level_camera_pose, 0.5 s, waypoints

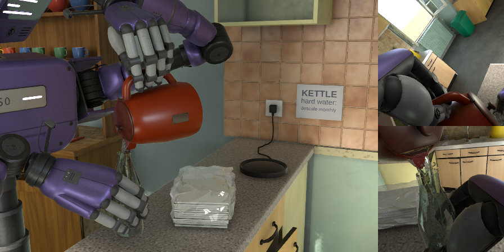R -182 465 1042, 42 72 55, 85 -10 -51, 72, tips 27 30 218, 36 127 220, 8 129 220, -22 122 213, -48 125 191. L -131 127 1070, 23 97 -13, -43 22 88, 0, tips 27 -72 215, 37 -92 220, 8 -87 216, -21 -87 212, -48 -95 191. Camera 552, -1 23 97, 100 2 0
R454616510542572555585490449072t500500500i500500500m500500500r500500500l500500500 L467532517523597487457522588000t500500500i500500500m500500500r500500500l500500500

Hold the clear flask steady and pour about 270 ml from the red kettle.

R455616510542572555585490449057t501514498i500491498m500495499 L467531517526596489458521588000t502474489i498517493m500501499r501508495
